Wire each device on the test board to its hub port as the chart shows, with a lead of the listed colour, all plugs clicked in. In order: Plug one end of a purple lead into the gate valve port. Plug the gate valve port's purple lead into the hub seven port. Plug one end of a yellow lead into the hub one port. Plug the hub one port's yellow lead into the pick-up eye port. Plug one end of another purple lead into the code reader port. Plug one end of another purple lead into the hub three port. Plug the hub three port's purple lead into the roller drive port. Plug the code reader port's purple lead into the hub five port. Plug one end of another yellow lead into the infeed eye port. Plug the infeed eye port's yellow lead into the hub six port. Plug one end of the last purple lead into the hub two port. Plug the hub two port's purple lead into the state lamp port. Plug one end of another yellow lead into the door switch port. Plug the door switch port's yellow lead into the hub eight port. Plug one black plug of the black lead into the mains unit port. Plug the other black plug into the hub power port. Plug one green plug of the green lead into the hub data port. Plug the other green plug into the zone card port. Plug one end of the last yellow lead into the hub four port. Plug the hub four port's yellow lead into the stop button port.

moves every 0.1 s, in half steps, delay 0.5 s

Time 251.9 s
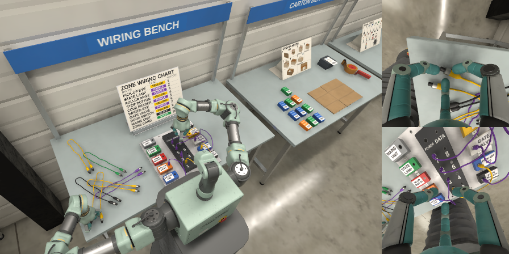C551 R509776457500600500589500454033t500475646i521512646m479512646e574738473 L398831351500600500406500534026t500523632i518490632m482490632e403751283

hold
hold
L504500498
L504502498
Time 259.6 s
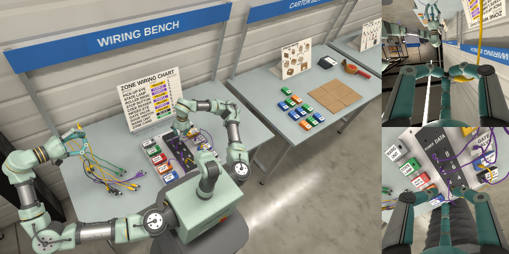C551 R509776457500600500589500454033t500475646i521512646m479512646e574738473 L411701394572517567433545560012t500516632i510494631m487494631e396736307

hold
Lt499490492i497504498
hold
hold
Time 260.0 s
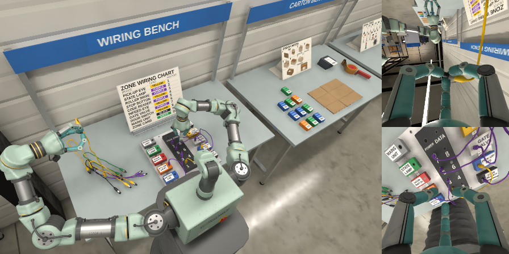C551 R509776457500600500589500454033t500475646i521512646m479512646e574738473 L411695394572517567433545560013t500516632i510494631m487494631e396733310

hold
hold
L506498500
hold
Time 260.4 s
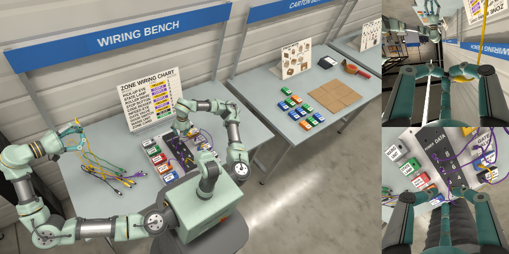C551 R509776457500600500589500454033t500475646i521512646m479512646e574738473 L411695394572517567433545560013t500516632i510494631m487494631e396733310

Li498504499
L506496500
hold
hold
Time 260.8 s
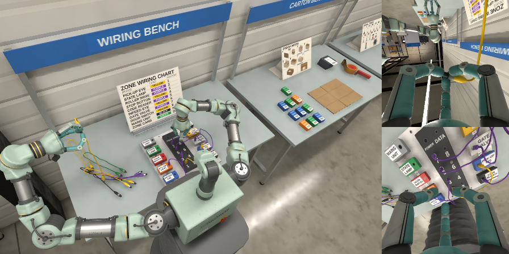C551 R509776457500600500589500454033t500475646i521512646m479512646e574738473 L411695394572517567433545560013t500517631i510494631m487494631e396733310

hold
hold
hold
hold
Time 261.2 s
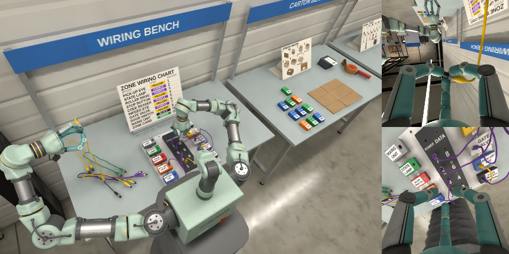C551 R509776457500600500589500454033t500475646i521512646m479512646e574738473 L411695394572517567433545560013t500517631i511495632m487494631e396733310

hold
hold
hold
hold
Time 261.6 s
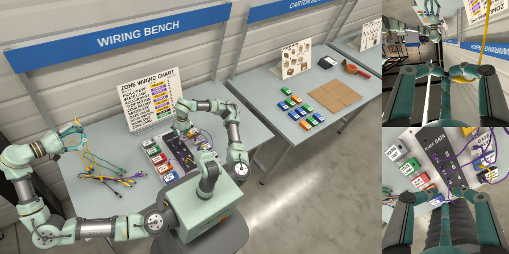C551 R509776457500600500589500454033t500475646i521512646m479512646e574738473 L411695394572517567433545560013t500517631i511495632m487494631e396733310

hold
hold
hold
hold
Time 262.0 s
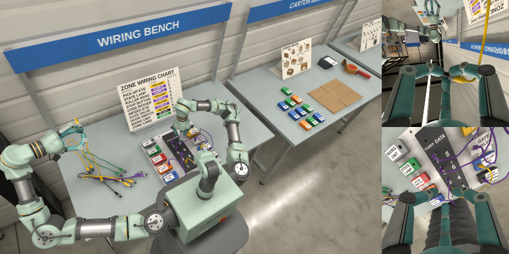C551 R509776457500600500589500454033t500475646i521512646m479512646e574738473 L411695394572517567433545560013t500517631i511495632m487494631e396733310

hold
hold
hold
hold
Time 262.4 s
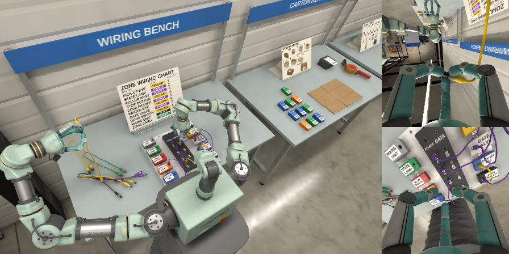C551 R509776457500600500589500454033t500475646i521512646m479512646e574738473 L411695394572517567433545560013t500517631i511495632m487494631e396733310

hold
L505492496
L505486491
L508468482502500499500
L507450471505500496500
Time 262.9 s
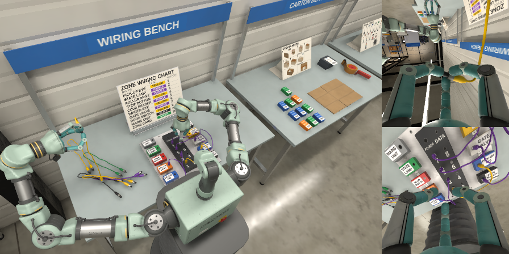C551 R509776457500600500589500454033t500475646i521512646m479512646e574738473 L411695394572517567433545560013t500517631i511495632m487494631e396733310

L510434461507500495500e507476495
L511424454507500495500
L512416450507500495500
L512414450506500493500
L511420452508500492500
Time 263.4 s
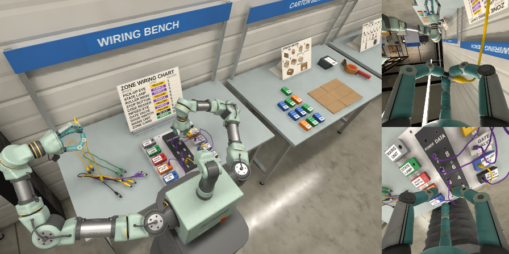C551 R509776457500600500589500454033t500475646i521512646m479512646e574738473 L411693393572517568434545560013t500517631i511495632m487494631e396732310

L510428457
L508446466505500496500
L508464477
L506480489
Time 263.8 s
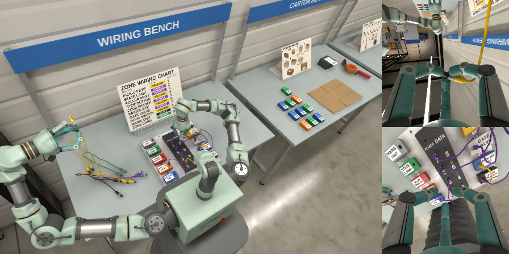C551 R509776457500600500589500454033t500475646i521512646m479512646e574738473 L412682386572512568435545561013t500517631i511495632m487494631e397728309

L505490496502500499500
hold
hold
hold
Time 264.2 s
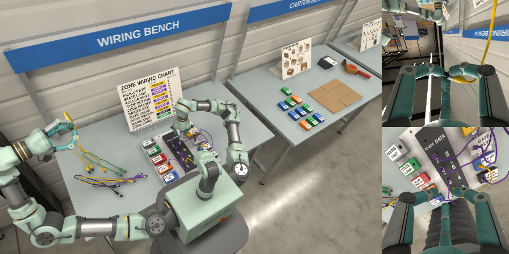C551 R509776457500600500589500454033t500475646i521512646m479512646e574738473 L413671380573508568436545562013t500517631i511495632m487494631e398724309

hold
hold
hold
hold
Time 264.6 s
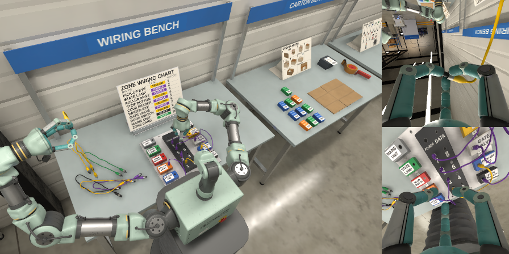C551 R509776457500600500589500454033t500475646i521512646m479512646e574738473 L413670379573507568436545563013t500517631i511495632m487494631e398723309

hold
L507502495498498501500
L510506487499496503500
L517520467496492506500
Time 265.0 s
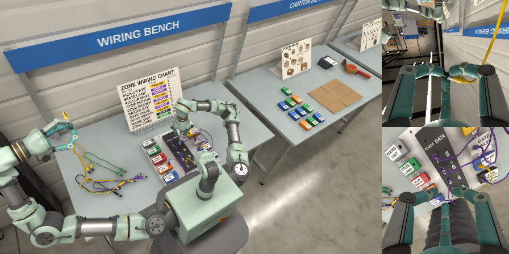C551 R509776457500600500589500454033t500475646i521512646m479512646e574738473 L413670379573507568436545563013t500517631i511495632m487494631e398723309

L523534447493488509500
L530548427490484513500
L536556416487482516500
L539560410485480517500
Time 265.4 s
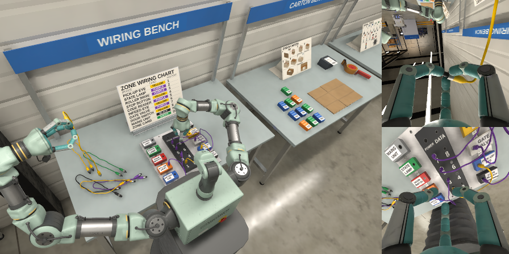C551 R509776457500600500589500454033t500475646i521512646m479512646e574738473 L413671379572508569436545562013t500517631i511495632m487494631e398724309

L539564410485480517500
L539564410485480517500
L536566414486480519500
L533572423486480519500
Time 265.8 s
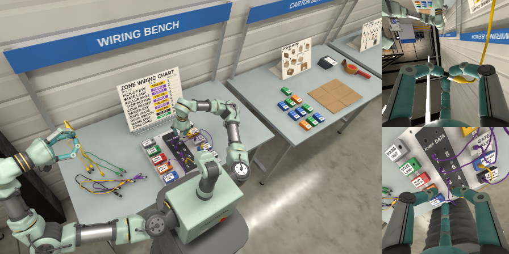C551 R509776457500600500589500454033t500475646i521512646m479512646e574738473 L416676371567513573430545556013t500517631i511495632m487494631e399727301

L527578439485480517500
L521582461488484514500
L513582479491488510500
L508572492494492507500
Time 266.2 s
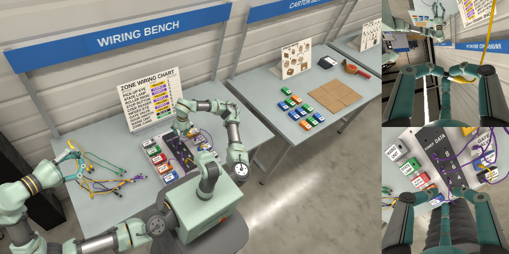C551 R509776457500600500589500454033t500475646i521512646m479512646e574738473 L421686358558524578421542545013t500517631i511495632m487494631e402734287

L506560498
L504540498e514524477
L504524498
hold
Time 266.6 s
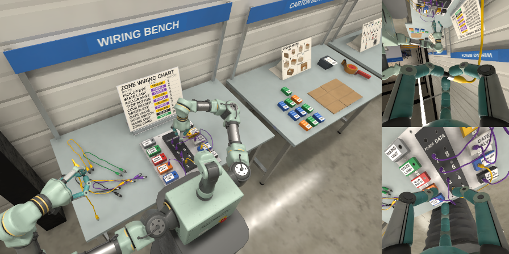C551 R509776457500600500589500454033t500475646i521512646m479512646e574738473 L424700349546534582413537533013t500517631i511495632m487494631e409743273

hold
hold
hold
L504504498
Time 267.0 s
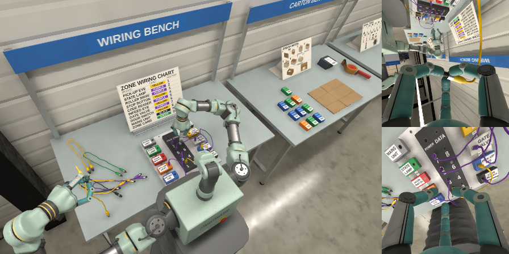C551 R509777457500600500589500454033t500475646i521512646m479512646e574738473 L424709348544536582412537531013t500517631i511495632m487494631e412748268

L504516498t499490493i497503497m511512489
L504542498
L504570500e534536462
R501498497 L505596502501502502500e544548454
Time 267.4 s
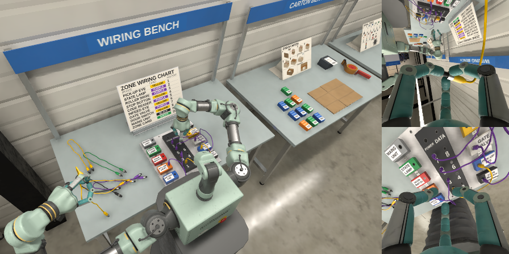C551 R509776457500600500589500454033t500475646i521512646m479512646e574738473 L424709348544536582412537531013t500517631i511495632m487494631e412748268

R498498494499498503500 L506614508500504506500e546550455
R480498484495490509500 L509624527501512517500
R457498470491478519500 L510626550501520530500
R423496450483462533500 L515626578501532543500
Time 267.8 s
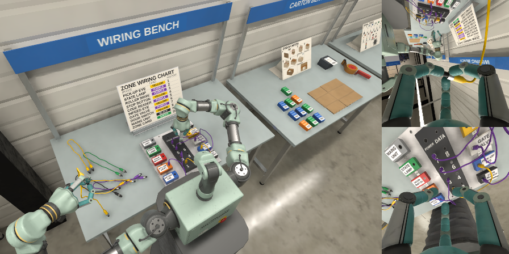C551 R509776457500600500589500454033t500475646i521512646m479512646e574738473 L424714349544536582412537531013t500517631i511495631m487494631e415751265

R394496432480450545500 L517626599503540553500
R373498418480440556500 L520628611502548558500
R364498411480438562500e424598488 L519628613505552559500
R362496408485438567500e421606481 L520628615505556559500
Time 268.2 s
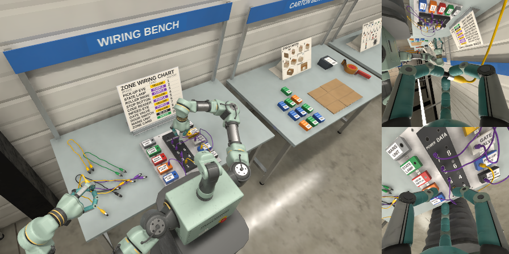C551 R506776455497600498590502457033t500475646i522512646m479512646e573739473 L425733352545539580412531535013t500517631i511495631m487494631e421758259

R361496406488440570500 L520626615506558556500
R361496404494442574500 L522626616507560553500
R360498407497444577500 L520628617508562551500
R362504408500448578500 L520628617509564548500
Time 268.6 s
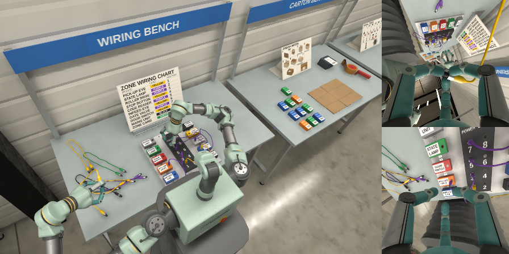C551 R491776445478597486596519479033t500475646i522512646m479512646e566746473 L427750365550550571415509552013t500517631i511495631m487494631e417755262

R368512412504454578500 L520626617508566544500e441474672
R391520426504464568500 L520614606507562538500
R418522443505474554500 L519598592507554532500
R453518465504484535500 L514568566505538524500
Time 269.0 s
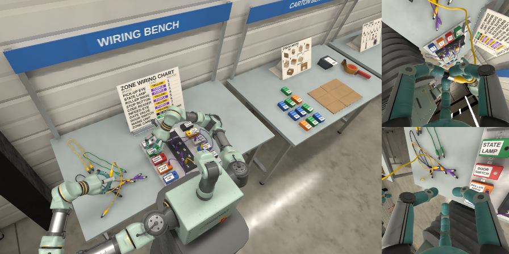C551 R468776430453583469586551507033t500475646i522512646m479512646e554762469 L429770382553563557436485576013t500517631i511495631m487494631e406747277

L510540539504522514500
R494504492 L507516517503510507500
L504504505
hold
